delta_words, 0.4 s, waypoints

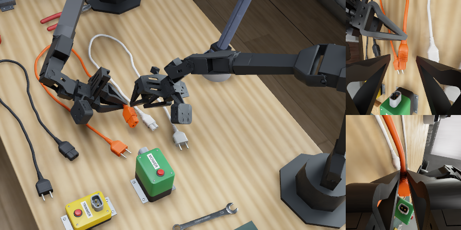R -37 968 775, 87 49 4, 47 -85 23, 11. L 9 933 749, -57 82 1, 76 52 39, 44. Camera 1039, 8 79 61, 100 -10 0

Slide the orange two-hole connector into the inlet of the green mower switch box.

R close 5 L left 7 down 8 away 1 cw 1 close 7
